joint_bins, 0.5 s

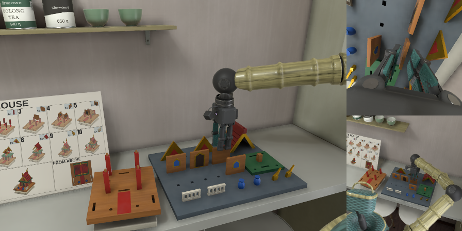R joints 122 32 65 97 -64 -80 -36, 755 -89 99, 1 1 -100, 100 5 1, 27. Torso joints 534. Camera -17 289 535, 90 -23 -36, -25 -97 -2

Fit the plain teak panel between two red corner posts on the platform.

123 128 126 132 122 134 129 62 128
